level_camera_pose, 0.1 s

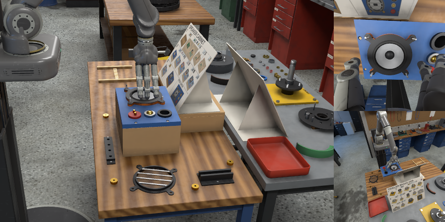R -60 692 1528, 0 100 0, 17 0 -98, 152, tips 0 -93 176, 30 121 160, 0 90 178, -30 122 160. Base. Camera 1694, 2 47 88, 100 -5 0
R485673632500600500517500402152t500500500i500500500m500500500r500500500 B500500500

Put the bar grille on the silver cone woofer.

R485673631500600500517500402152t500505500i500504497m500496500r500503497
